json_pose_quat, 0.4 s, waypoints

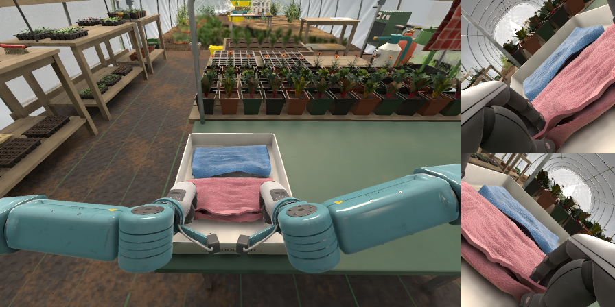R 481 -86 34, 23 0 -97, 97 1 23, 10, tips 16 34 124, 21 58 126, 4 59 125. L 480 97 35, 22 0 -97, -97 -1 -22, 9, tips 16 -35 124, 21 -58 125, 5 -58 125. Base. Head 0 40. Camera 205 0 452, 77 0 -64, 0 -100 0
{"right": {"position": [0.481, -0.086, 0.034], "rotation": [0.079, 0.698, 0.707, 0.081], "gripper": 0.010, "thumb": [0.016, 0.034, 0.124], "index": [0.021, 0.058, 0.126], "middle": [0.004, 0.059, 0.125]}, "left": {"position": [0.480, 0.097, 0.035], "rotation": [0.080, -0.706, 0.699, -0.079], "gripper": 0.009, "thumb": [0.016, -0.035, 0.124], "index": [0.021, -0.058, 0.125], "middle": [0.005, -0.058, 0.125]}, "base": [0.000, 0.000, 0.000], "head": [0.000, 0.699]}

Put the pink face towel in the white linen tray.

{"right": {"position": [0.461, -0.087, 0.042], "rotation": [-0.048, 0.702, 0.709, -0.047], "gripper": 0.019, "thumb": [0.015, 0.031, 0.125], "index": [0.021, 0.063, 0.126], "middle": [0.004, 0.064, 0.125]}, "left": {"position": [0.460, 0.098, 0.042], "rotation": [-0.048, -0.709, 0.702, 0.045], "gripper": 0.019, "thumb": [0.015, -0.030, 0.125], "index": [0.021, -0.063, 0.126], "middle": [0.004, -0.064, 0.125]}}
